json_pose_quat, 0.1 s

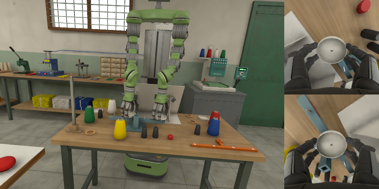R 564 -78 79, -1 0 -100, -93 38 0, 72, tips 19 -45 147, 18 44 147, -18 43 147, -18 -44 146. L 538 120 81, 0 0 -100, 92 -38 0, 71, tips 19 44 146, 18 -43 147, -18 -43 147, -18 44 147. Base. Camera 1458 158 452, -95 -17 -25, -19 98 6
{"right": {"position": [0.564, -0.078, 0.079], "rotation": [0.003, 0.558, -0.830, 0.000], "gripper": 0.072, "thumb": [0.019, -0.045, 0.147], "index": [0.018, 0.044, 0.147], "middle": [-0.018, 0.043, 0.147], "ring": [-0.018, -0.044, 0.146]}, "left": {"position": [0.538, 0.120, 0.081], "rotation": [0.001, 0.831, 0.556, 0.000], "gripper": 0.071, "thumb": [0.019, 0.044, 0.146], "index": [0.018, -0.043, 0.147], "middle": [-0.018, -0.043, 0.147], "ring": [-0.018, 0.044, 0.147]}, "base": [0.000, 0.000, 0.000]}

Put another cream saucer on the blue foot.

{"right": {"position": [0.564, -0.078, 0.073], "gripper": 0.058, "thumb": [0.018, -0.037, 0.146], "index": [0.018, 0.031, 0.146], "middle": [-0.018, 0.029, 0.146], "ring": [-0.018, -0.029, 0.145]}, "left": {"position": [0.537, 0.121, 0.076], "gripper": 0.056, "thumb": [0.018, 0.036, 0.146], "index": [0.018, -0.030, 0.146], "middle": [-0.018, -0.031, 0.146], "ring": [-0.018, 0.030, 0.146]}}
